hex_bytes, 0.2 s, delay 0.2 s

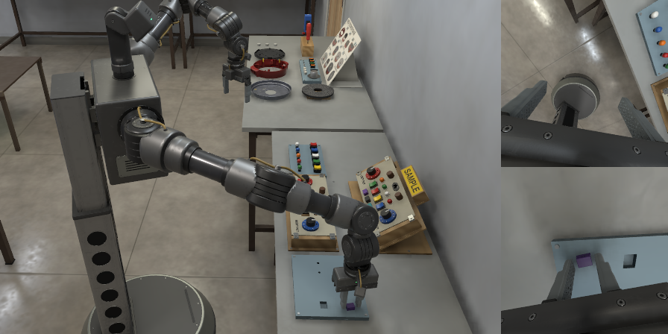R 280 1033 909, 0 100 0, -99 0 -15, 32. L -52 800 1764, 0 100 0, 71 0 -70, 110. Camera 1069, 0 54 84, 100 0 0

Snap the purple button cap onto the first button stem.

7FF806807800800800B59800800800800800800000
